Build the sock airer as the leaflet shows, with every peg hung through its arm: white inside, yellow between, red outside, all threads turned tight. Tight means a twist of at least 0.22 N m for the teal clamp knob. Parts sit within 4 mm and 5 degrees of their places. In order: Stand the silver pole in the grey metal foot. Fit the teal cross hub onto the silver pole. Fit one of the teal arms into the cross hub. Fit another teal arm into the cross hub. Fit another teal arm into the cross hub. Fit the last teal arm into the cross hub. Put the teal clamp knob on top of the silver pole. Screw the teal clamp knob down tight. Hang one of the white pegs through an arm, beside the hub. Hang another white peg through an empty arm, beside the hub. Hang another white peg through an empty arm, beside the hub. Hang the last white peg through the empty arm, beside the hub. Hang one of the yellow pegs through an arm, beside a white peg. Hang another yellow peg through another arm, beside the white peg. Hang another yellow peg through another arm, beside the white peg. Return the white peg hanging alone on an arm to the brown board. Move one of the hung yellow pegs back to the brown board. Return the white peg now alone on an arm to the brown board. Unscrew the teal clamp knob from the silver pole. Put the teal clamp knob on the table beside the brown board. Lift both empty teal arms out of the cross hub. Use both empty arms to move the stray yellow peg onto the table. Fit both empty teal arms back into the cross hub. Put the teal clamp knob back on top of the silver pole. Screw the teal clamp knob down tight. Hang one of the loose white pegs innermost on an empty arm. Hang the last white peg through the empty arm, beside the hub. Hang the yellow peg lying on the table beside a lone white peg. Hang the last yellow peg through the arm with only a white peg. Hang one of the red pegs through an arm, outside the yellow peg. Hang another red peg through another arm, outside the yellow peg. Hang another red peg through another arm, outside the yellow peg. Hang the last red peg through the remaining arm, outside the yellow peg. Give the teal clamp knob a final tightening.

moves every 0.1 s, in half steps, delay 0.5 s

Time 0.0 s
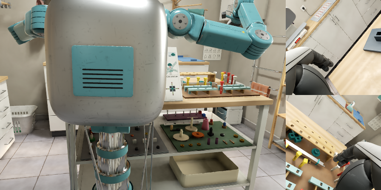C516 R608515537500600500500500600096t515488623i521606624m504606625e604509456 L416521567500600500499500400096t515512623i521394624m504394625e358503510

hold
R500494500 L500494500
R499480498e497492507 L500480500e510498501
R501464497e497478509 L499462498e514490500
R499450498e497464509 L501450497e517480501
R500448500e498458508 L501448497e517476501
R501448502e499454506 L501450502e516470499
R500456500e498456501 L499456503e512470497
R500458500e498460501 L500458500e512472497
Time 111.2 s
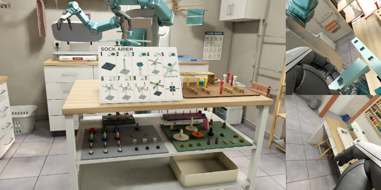C516 R334494729500600500441500419096t515488623i521606624m504606625e385492789 L467498636501600503417503444019t515470624i524435625m507436626e515451617

hold
hold
L509500496504498502500
L517502493508496504500
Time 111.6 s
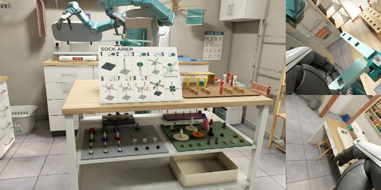C516 R335494729500600500441500419096t515488623i521606624m504606625e385492789 L459502635501600502411502455019t515470624i524435625m507436626e504450624

L514502493
hold
hold
hold
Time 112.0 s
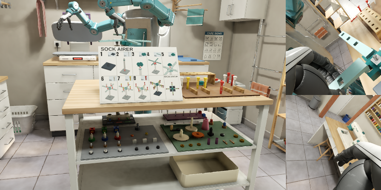C516 R335494729500600500441500419096t515488623i521606624m504606625e385492789 L459502634500600502410501456019t515470624i524435625m507436626e504450624

hold
L500508500
L498516501501500497500
L498516501
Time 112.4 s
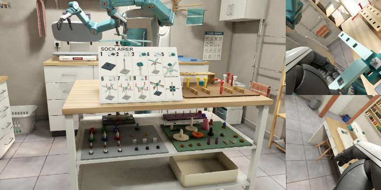C516 R335494729500600500441500419096t515488623i521606624m504606625e385492789 L461502633498600505411501454019t515470624i524435625m507436626e507450622

L499512498
L500510500
L500508500
L500504500
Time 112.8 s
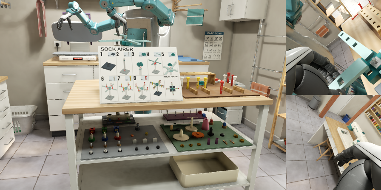C516 R335494729500600500441500419096t515488623i521606624m504606625e385492789 L461503633498600506411501454019t515470624i524435625m507436626e507450622

hold
hold
L500510500
L501518502
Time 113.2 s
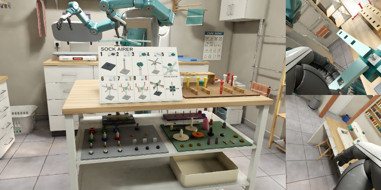C516 R335494729500600500441500419096t515488623i521606624m504606625e385492789 L461506634499600506411502454019t515470624i524435625m507436626e506452622

L501520502e499506498
L500514500e498500501
hold
L498502501
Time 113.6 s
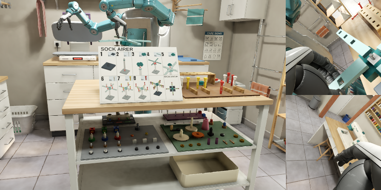C516 R335494729500600500441500419096t515488623i521606624m504606625e385492789 L461507633499600506411502454019t515470624i524435625m507436626e506453622

hold
hold
hold
hold
